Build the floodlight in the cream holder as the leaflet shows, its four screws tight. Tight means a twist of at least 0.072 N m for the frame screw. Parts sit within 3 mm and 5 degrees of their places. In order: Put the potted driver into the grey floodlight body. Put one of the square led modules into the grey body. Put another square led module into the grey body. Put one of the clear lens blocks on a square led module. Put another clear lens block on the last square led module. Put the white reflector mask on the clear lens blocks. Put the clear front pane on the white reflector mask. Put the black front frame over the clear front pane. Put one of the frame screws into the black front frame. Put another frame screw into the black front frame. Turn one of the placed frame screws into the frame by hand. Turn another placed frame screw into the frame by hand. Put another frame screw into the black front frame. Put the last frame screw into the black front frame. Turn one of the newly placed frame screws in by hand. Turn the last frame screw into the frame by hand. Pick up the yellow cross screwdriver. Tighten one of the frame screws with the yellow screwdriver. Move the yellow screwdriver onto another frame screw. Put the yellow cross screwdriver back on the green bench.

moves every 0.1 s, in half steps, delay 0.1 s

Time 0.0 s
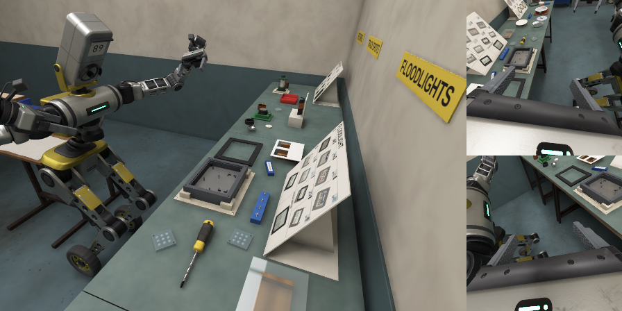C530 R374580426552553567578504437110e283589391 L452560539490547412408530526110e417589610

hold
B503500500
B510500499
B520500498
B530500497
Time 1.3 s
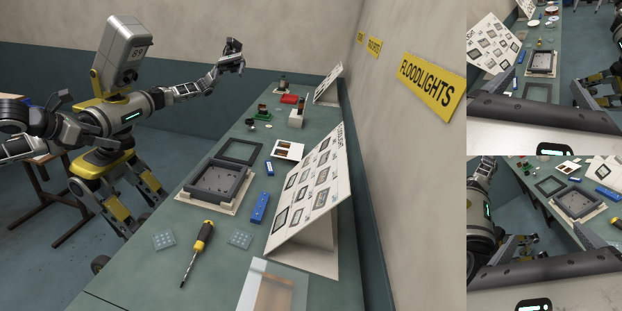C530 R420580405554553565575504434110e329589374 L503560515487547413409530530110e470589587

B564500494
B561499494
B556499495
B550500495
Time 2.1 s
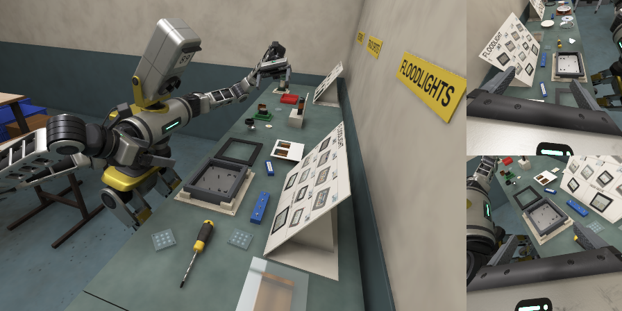C530 R457580388556553564574504432110e364589359 L542560495485547413410530532110e510589569

B506500499
hold
hold
hold
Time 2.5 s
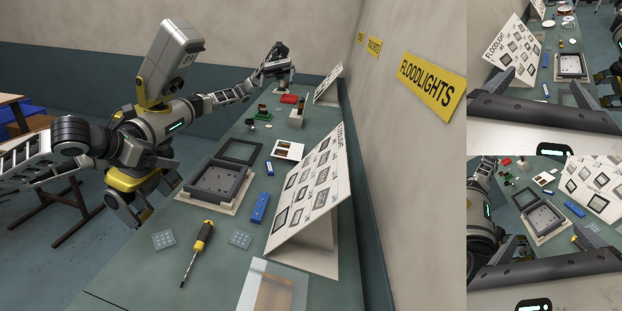C530 R459580387556553564573504432110e367589358 L544560494484547413410530532110e514589567

hold
L499512496504498501500
L499526489508496502460
L500546479511490504460
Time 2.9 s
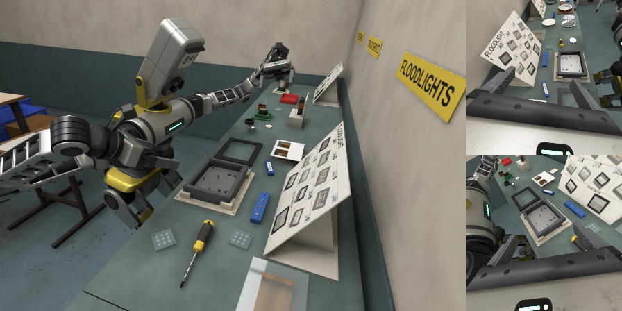C530 R459580387556553564573504432110e367589358 L544561494485549414410529532110e514589567

L500566468517486506460
L499582464521484507470
L498590460523484507500
L498594460524482510500
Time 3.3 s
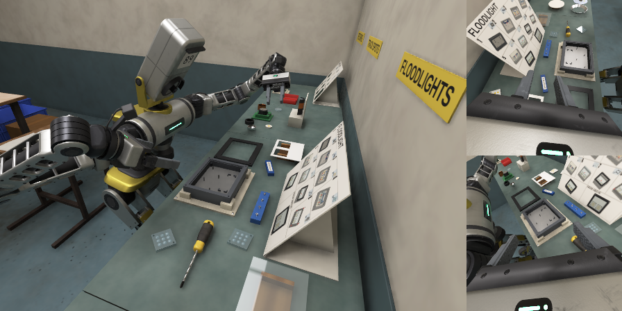C530 R459580387556553564573504432110e367589358 L544577486492560420406521526041e512592569

L499596458526480510500
L499596458527480509500
L499594458525482508500
L496594459525482508500
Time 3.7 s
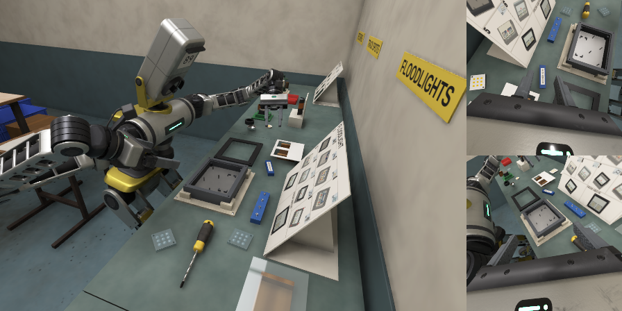C530 R459580387556553564573504432110e367589358 L544598477497574433401509514041e514595567

L496590461525482508500
L497582463523484507500e522508469
L500572468519486506500
L499550479513488504500
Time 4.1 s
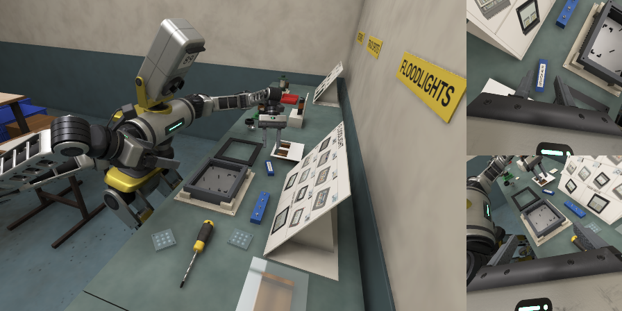C530 R459580387556553564573504432110e367589358 L544618468500585447400502503041e519598561

L498532487508492502500
L499514496
L500504500502500501500
hold
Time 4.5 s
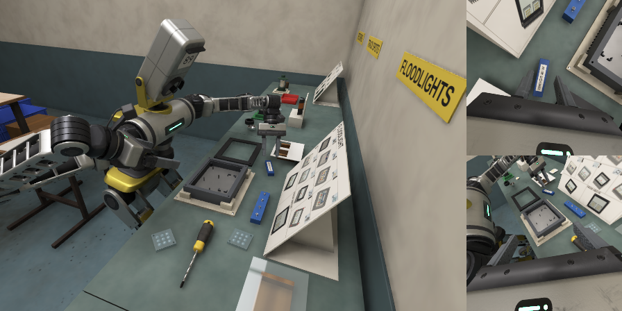C530 R459580387556553564573504432110e367589358 L543624466501587451400500498041e521599557

hold
hold
L501510498
L501522496
L502538494
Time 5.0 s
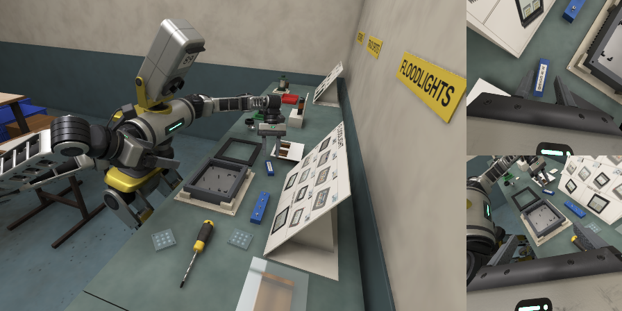C530 R459580387556553564573504432110e367589358 L543625466501588452400500498041e521599557

L504548495
L501548496
L500542500
L500528500
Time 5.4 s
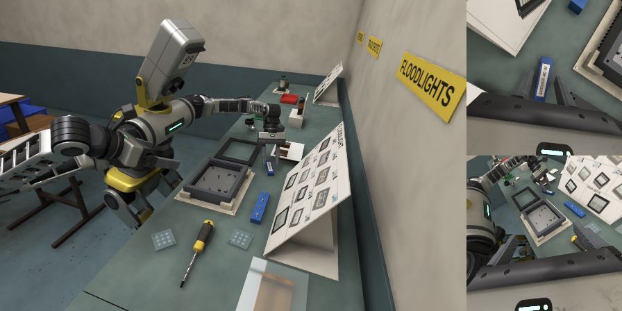C530 R459580387556553564573504432110e367589358 L544634465501588452400500498041e520603557

L500514500
L500504500
hold
hold
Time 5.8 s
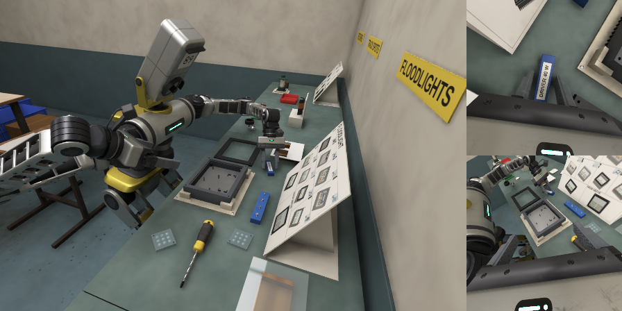C530 R459580387556553564573504432110e367589358 L544638465501588452400500498041e520604558

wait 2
L500500500500500500460
L500500500500500500460
L500500500500500500467
hold
L500496500
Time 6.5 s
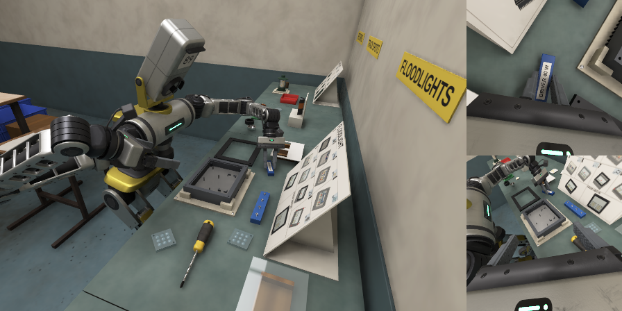C530 R459580387556553564573504432110e367589358 L544638465501588452400500498025e520604558

L500488500
L499474497
L495460496
L483452488500504500500
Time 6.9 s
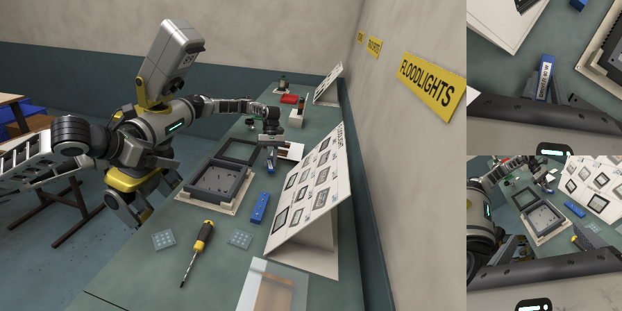C530 R459580387556553564573504432110e367589358 L544634464501588452400500498025e520603557

L467456473500508500500
L446466458500512500500
L428476443500516500500
L418482436500518500500
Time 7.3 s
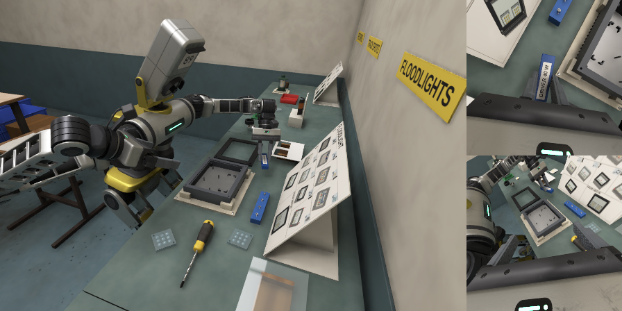C530 R459580387556553564573504432110e367589358 L534626457498588452400500505025e524601552

L418486436500520500500
L417486438500520500500
L414486435499520502500e521488423
L418488436497518501500e515486421
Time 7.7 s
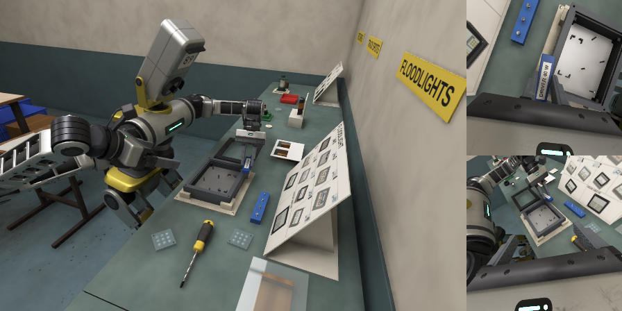C530 R459580387556553564573504432110e367589358 L516622443491588453402500520025e529600538

L424490442498516499500
L441496456500514500500
L461506471500510500500
L480510483
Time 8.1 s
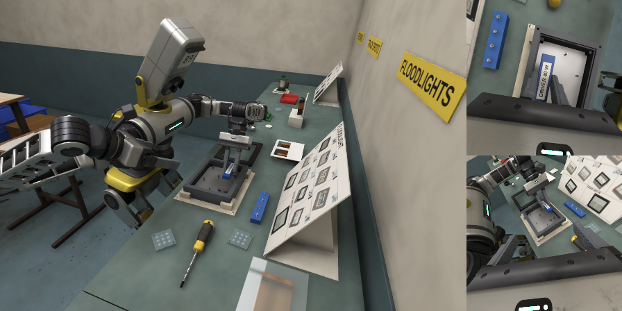C530 R459580387556553564573504432110e367588358 L501621431485588454405500531025e532598521

L492510493
L498508499
hold
hold
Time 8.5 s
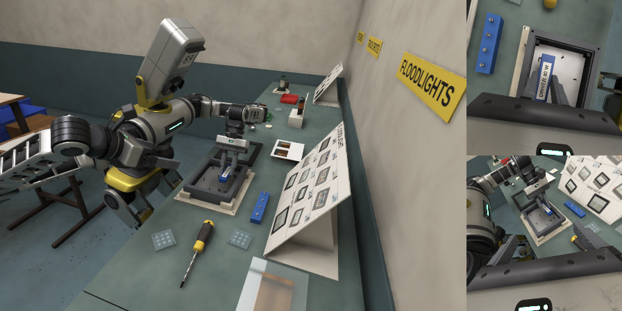C530 R459580387556553564573504432110e367588358 L499623430485588454405500532025e532599518

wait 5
L500504500
L503510499
L503518499
L503524499
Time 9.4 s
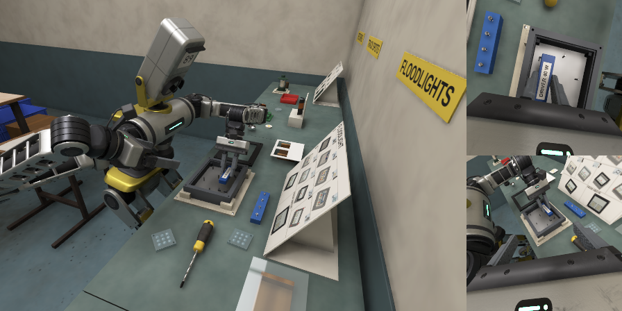C530 R459580387556553564573504432110e367588358 L500625429485588454405500532025e532599519

L502526501
L500524500
L500520500
L500516500
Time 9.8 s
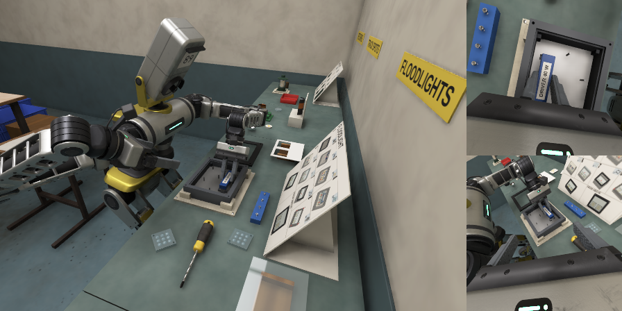C530 R459580387556553564573504432110e367588358 L500630429485588454405500532025e531602520

L502510501
L500504500
L500502500
L500502500500500500510
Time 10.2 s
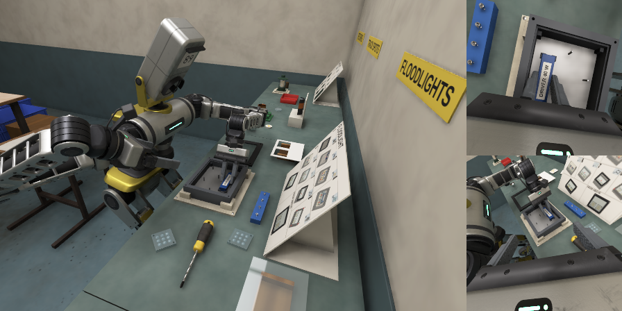C530 R459580387556553564573504432110e367588358 L500632429485588454405500532025e531604520

L500502500499500502507
L500500500
hold
hold
hold
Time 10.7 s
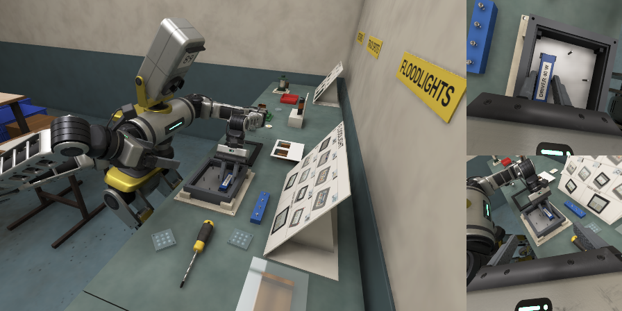C530 R459580387556553564573504432110e367588358 L500632429484587454405500532032e531604520

L500492500
L500482500
L500468500
L502456501
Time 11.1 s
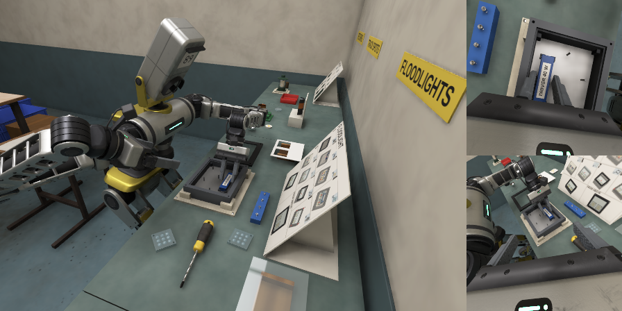C530 R459580387556553564573504432110e367588358 L500628429484587454405500532032e531602520

L509452505503496499500
L521456513503492499538
L540470526503484499500
L557486537504474499500
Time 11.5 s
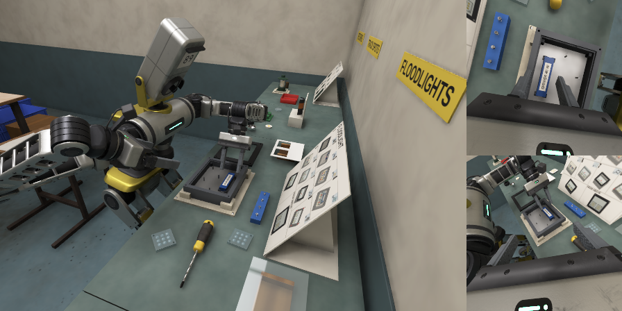C530 R459580387556553564573504432110e367588358 L503620432487588454404500528065e532597520

L569496545506470500500
L577502548506468500500
L578506550506466500500
L578508552507466498500
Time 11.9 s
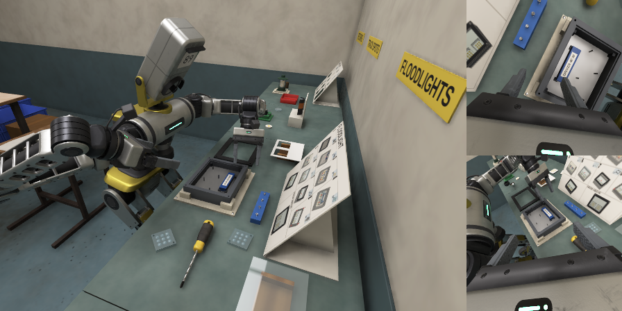C530 R459580387556553564573504432110e367588358 L521619443499590457400499501070e530596534

L578506552507464498500
L580506551505464497500
L578504550503466497500
L578504550501466496500
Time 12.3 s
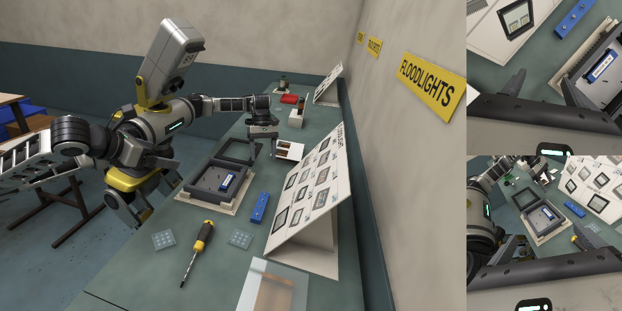C530 R459580387556553564573504432110e367588358 L537620453510591461403501477070e528595541

L580506553499464496500
L583506554499464496500
L582504552499464496500
L580504551499466496500
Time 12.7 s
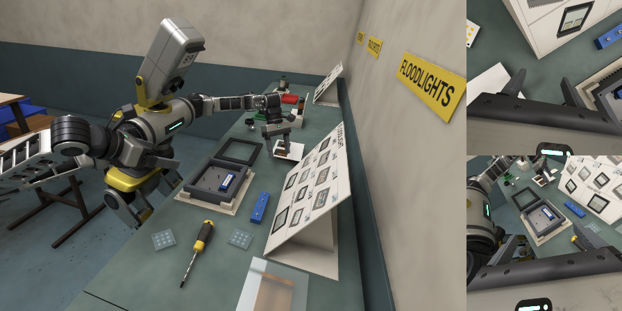C530 R459580387556553564573504432110e367588358 L555621465523591465412503452070e525596550

L578504552499466496500e488496524
Re503500499 L578504552497466495500e493494517
L578504552496466494500e493496515
L578504552494466494500
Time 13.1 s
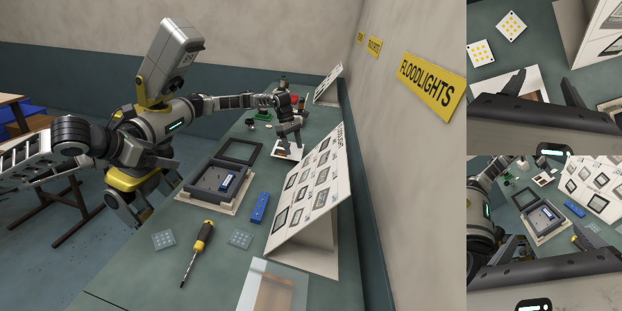C530 R459580387556553564573504432110e367589358 L574623479535589472431505428070e523595555

L578502550492466493500
L578504550492466493500
L578504550492466491500
L576502552492468491500
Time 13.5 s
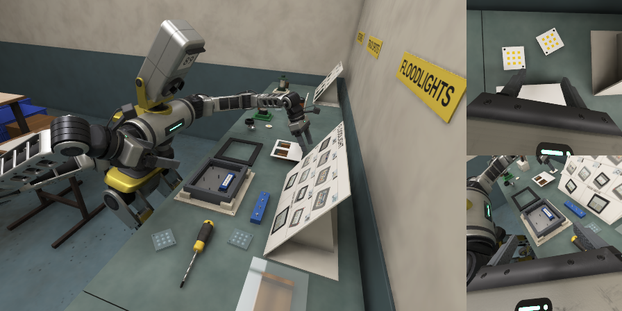C530 R459580387556553564573504432110e367589358 L589623489545586476449503414070e522596556

L569502547494470494500
L561504540494474494500
L544502527496482494500
L525500519497490497500
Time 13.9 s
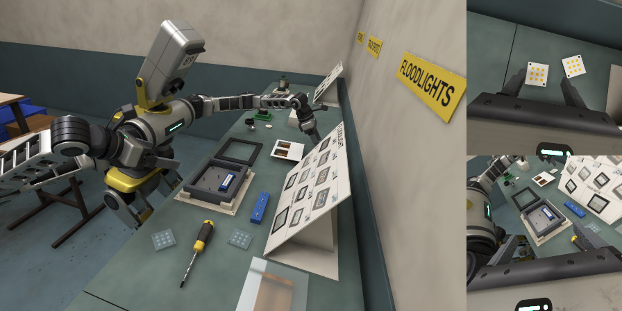C530 R459580387556553564573504432110e367589358 L604624499553583482469500405070e522596555

L512498508499494497500
hold
hold
hold
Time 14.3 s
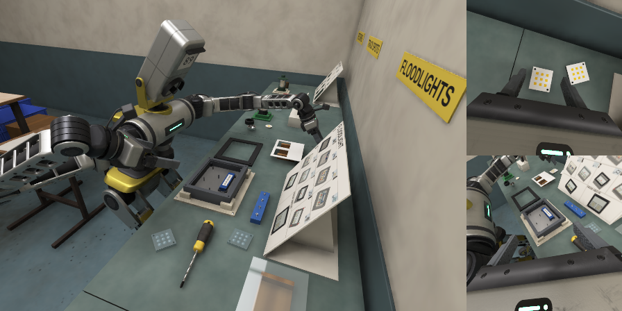C530 R459580387556553564573504432110e367589358 L606624500555582484472500404070e523597555

hold
L503510499
L504524499
L507540498
L507548498
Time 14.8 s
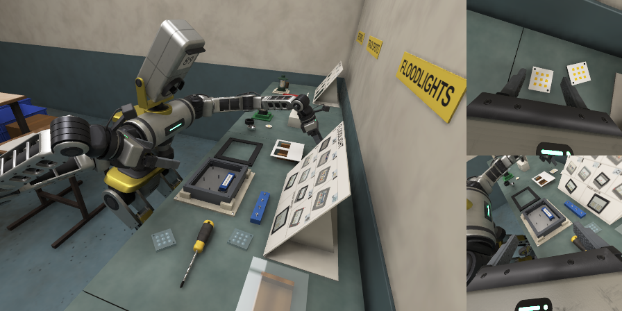C530 R459580387556553564573504432110e367589358 L607626500555582484472500404070e523598554

L503550497
L501542498
L500526500
L500514500
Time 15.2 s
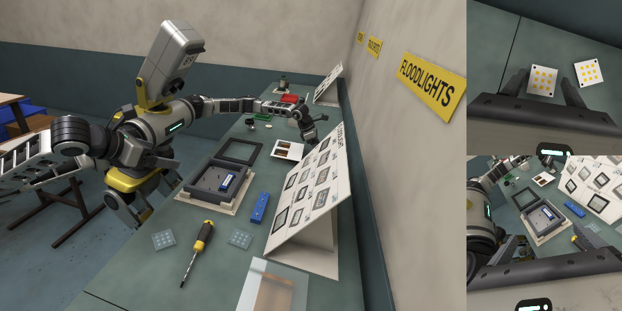C530 R459580387556553564573504432110e367589358 L608637500555582484472500404070e522601554

L500506500
hold
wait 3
L500500500500500500460
L500500500500500500460
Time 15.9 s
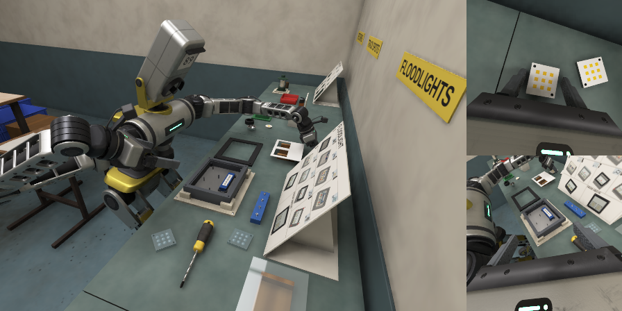C530 R459580387556553564573504432110e367589358 L608639500555582484472500404070e522602555

L500500500500500500460
L500500500500500500490
L500494500500500500490
L500488500500500500490
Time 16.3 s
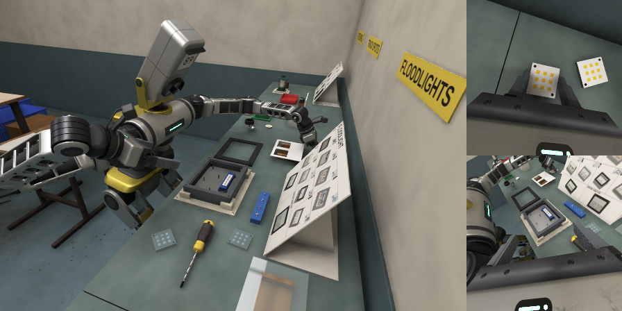C530 R459580387556553564573504432110e367589358 L608638500555582484472500404055e522602555

L499474497500502500500
L495460496
L483454488502506501500
L463460478503514503500
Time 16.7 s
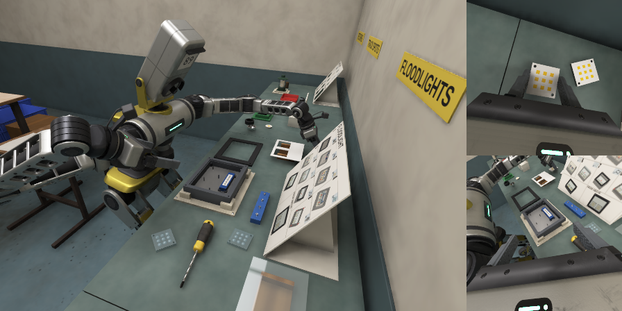C530 R459580387556553564573504432110e367589358 L607632499555582483471500404055e523600554

L441472466504522506500
L422484454504528506500
L408492445506532506500
L401496443506536508500e495490509
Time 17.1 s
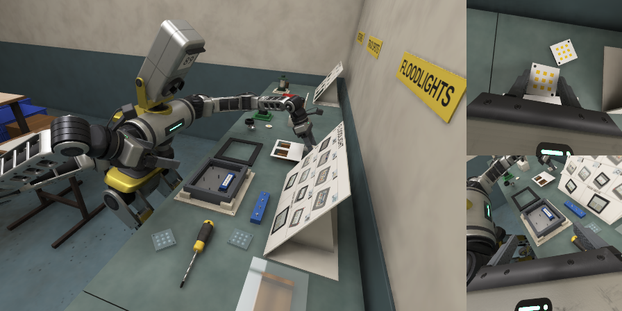C530 R459580387556553564573504432110e367589358 L592626490548584477454502411055e521598557

L401496443506536508500
L401498441506536508500
L400498438506536508500
L401496441502536507500
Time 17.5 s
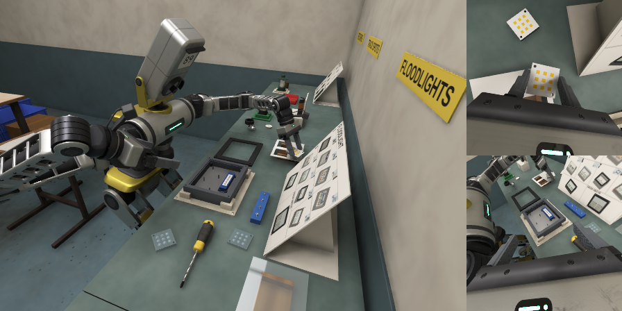C530 R459580387556553564573504432110e367588358 L571626477536588469431503427055e521597558

L403494443500536506500
L403496443501536504500
L403496442499536504500
L403494442499538504500
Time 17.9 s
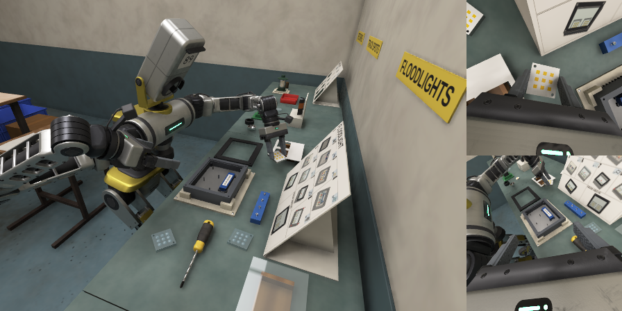C530 R459580387556553564573504432110e367588358 L549624465524589462414501449055e523597554

L403494443499538504500
L401494443497536503500e518496457
L401494443495536503500e518498451
L403492443494536500500e517498447
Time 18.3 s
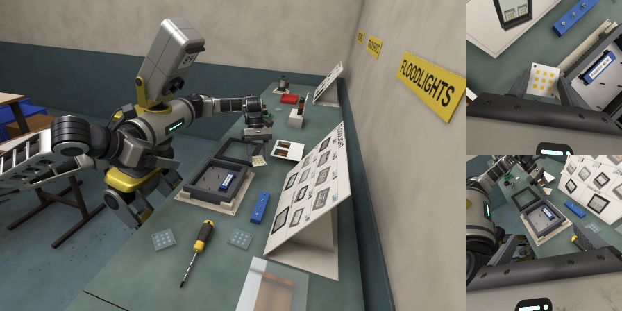C530 R459580387556553564573504432110e367588358 L527623452510589456403498475055e527597546

L401494443492536499500
L401494443491536501500
L403494443491536501500
L403492443489536501500
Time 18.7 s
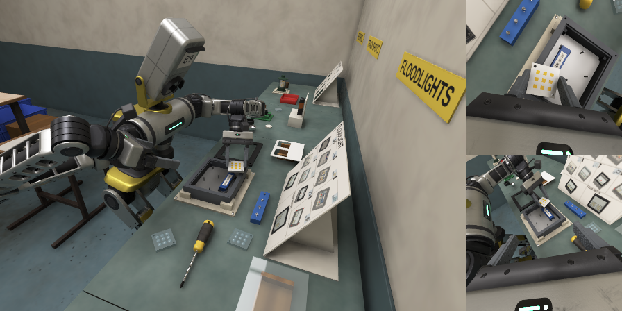C530 R459580387556553564573504432110e366588358 L505622439497586450400498503055e531597532

L406494447490534499500
L417498452492530499500
L436502463494522500500
L457510476496516501500
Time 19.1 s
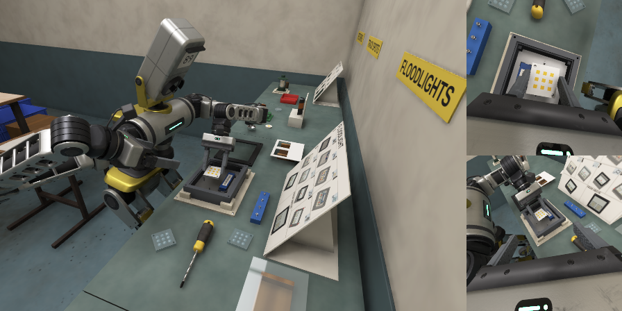C530 R459580387556553564573504432110e367588358 L486621427485583446404499527055e532598515

L477512486
L491510495497502501500
L498506499
L502502501500500500500
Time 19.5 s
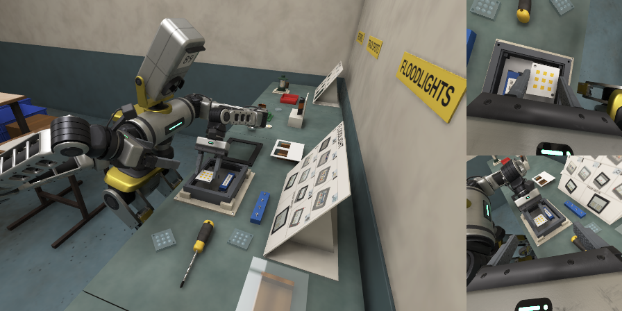C530 R459580387556553564573504432110e367588358 L481623425481582446405500532055e531600510

hold
L500500500
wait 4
L500506500
L500516500
L500526500
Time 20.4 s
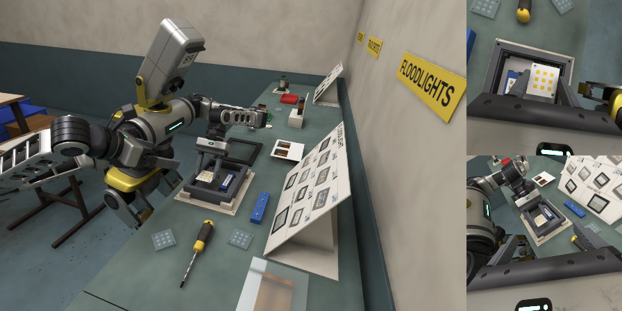C530 R459580387556553564573504432110e366588358 L481624425481582446405500532055e531601510

L500532500
L499528502
L499522502
L500516500
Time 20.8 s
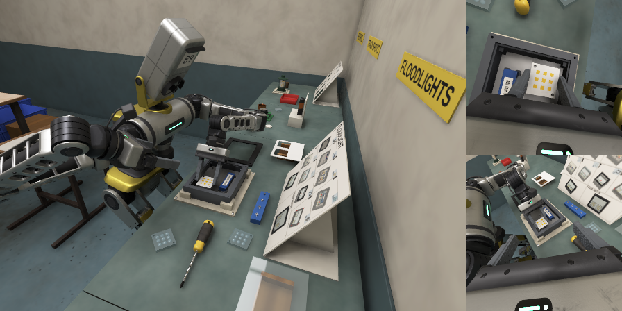C530 R459580387556553564573504432110e366588358 L481630425481582446405500532055e531605512

L500510500
hold
L500502500500500500510
L500502500501500498504
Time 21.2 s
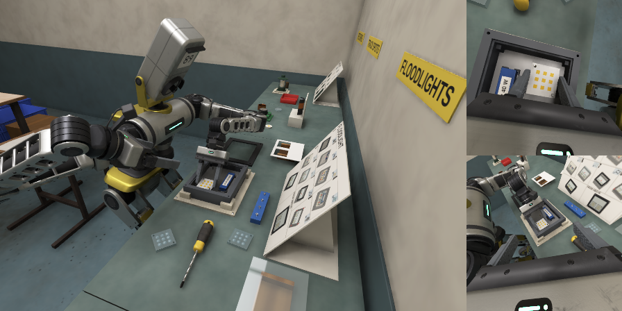C530 R459580387556553564573504432110e366588358 L481632425481582446405500532057e531606512

hold
hold
hold
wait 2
L500492500
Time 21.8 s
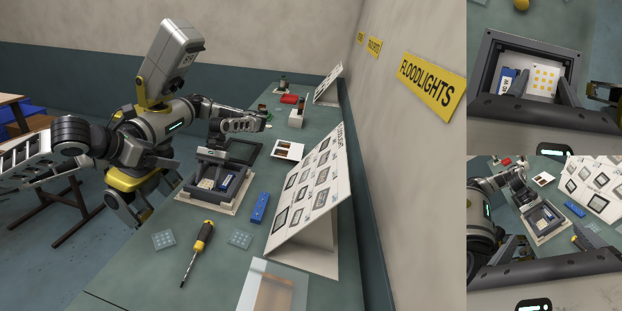C530 R459580387556553564573504432110e366588358 L481633425482582446405500532059e531606512

L500482500
L500466500
L502454501
L511450506502496501500
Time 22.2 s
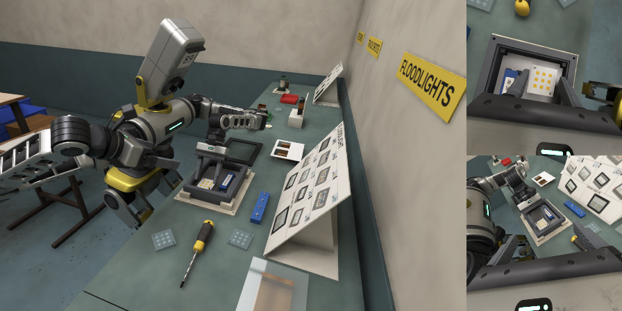C530 R459580387556553564573504432110e366588358 L481627425482582446405500532059e531604511

L522456511504490501515
L540472519506480502500
L556488529508474502500
L566500536511470504500e502484547
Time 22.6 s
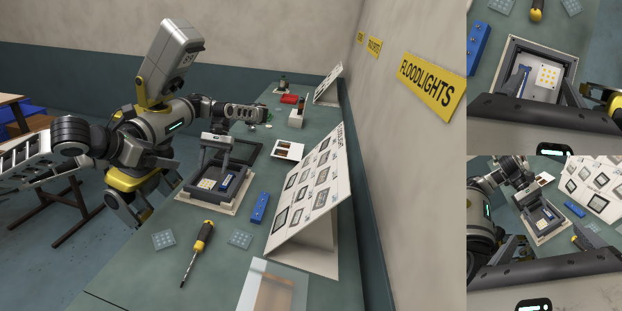C530 R459580387556553564573504432110e366588358 L489619429488584447402498519074e532597516

L572504538512466502500e501482551
L572506538512466502500
L571506540512468502500
L573508540512466502500
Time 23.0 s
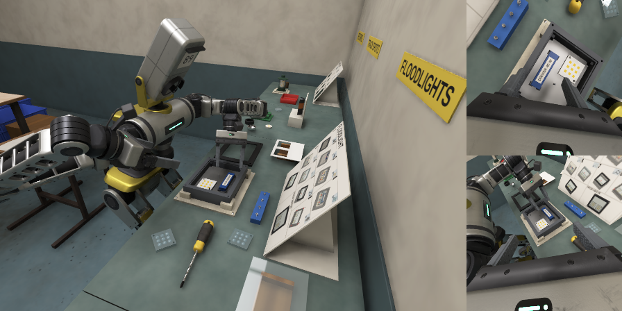C530 R459580387556553564573504432110e367588358 L503620437498588453400495496074e532595524

L573506540512464502500
L571506540510466501500
L571506540510466501500
L573506540509466499500
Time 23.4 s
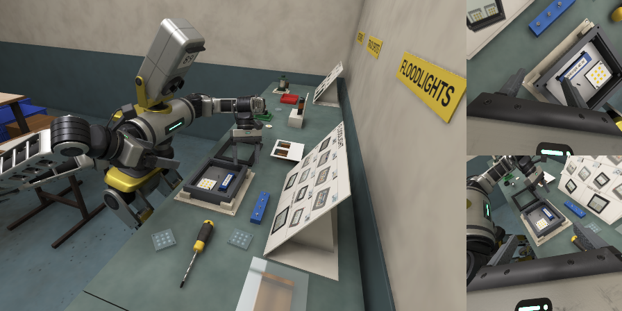C530 R459580387556553564573504432110e367588358 L519621446508592461405495470074e531594533

L573506540505464497500
L571504540503464497500
L571504540504466495500
L571504540504464495500
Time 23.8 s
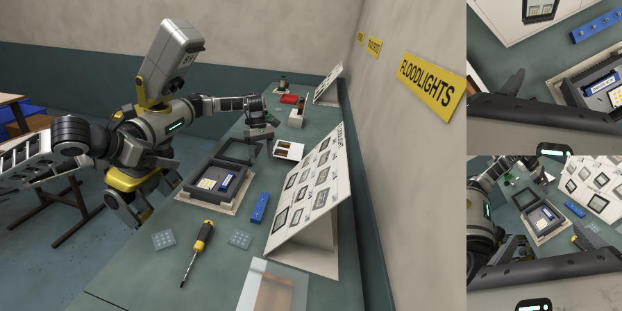C530 R459580387556553564573504432110e367588358 L535622455519593468417498445074e529593541

L573504540504464495500
L573504540504464495500
L571506540503464497500
L572504536503464497500
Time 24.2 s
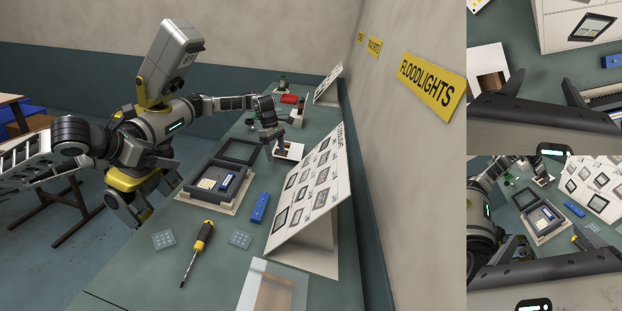C530 R459580387556553564573504432110e367588358 L552624464529593477435502424074e527593545

L574504532502466494500
L575502522499466491500
L577500514497466491500
L580500507497466489500
